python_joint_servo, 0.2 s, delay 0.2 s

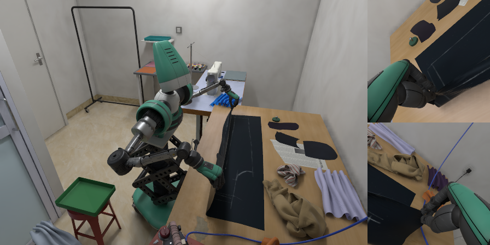R joints -25 68 53 118 72 -64 11, 473 -456 994, 22 0 -98, 98 1 22, 0, tips 15 36 125, 24 48 125, 6 50 126, -10 43 56, -22 42 51. L joints -9 48 47 108 64 -83 -13, 403 539 892, -1 0 -100, -100 -1 1, 0, tips 14 -39 125, 22 -49 125, 4 -48 126, -13 -47 122, -28 -49 109. Torso joints 207. Base. Camera 576 -1172 1731, -29 81 -51, 94 33 -1
right.servo_j([-0.428, 1.181, 0.925, 2.066, 1.255, -1.113, 0.186])
right.gripper.move(0.000)
right.move_thumb(0.015, 0.036, 0.125)
right.move_index(0.024, 0.048, 0.125)
right.move_middle(0.006, 0.050, 0.126)
right.move_ring(-0.010, 0.043, 0.056)
right.move_little(-0.022, 0.042, 0.051)
left.servo_j([-0.164, 0.842, 0.820, 1.893, 1.109, -1.444, -0.219])
left.gripper.move(0.000)
left.move_thumb(0.014, -0.039, 0.125)
left.move_index(0.022, -0.049, 0.125)
left.move_middle(0.004, -0.048, 0.126)
left.move_ring(-0.013, -0.047, 0.122)
left.move_little(-0.028, -0.049, 0.109)
torso.move(0.207)
base.move(0.000, 0.000, 0.000)

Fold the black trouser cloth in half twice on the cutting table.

right.servo_j([-0.434, 1.124, 0.962, 2.111, 1.252, -1.155, 0.169])
right.move_thumb(0.020, 0.074, 0.106)
right.move_index(0.018, 0.031, 0.116)
right.move_middle(0.004, 0.031, 0.114)
right.move_ring(-0.010, 0.044, 0.055)
right.move_little(-0.021, 0.041, 0.051)
left.servo_j([-0.196, 0.807, 0.875, 1.921, 1.116, -1.468, -0.244])
left.move_thumb(0.019, -0.077, 0.106)
left.move_index(0.018, -0.029, 0.115)
left.move_middle(0.005, -0.037, 0.120)
base.move(0.015, -0.002, 0.000)
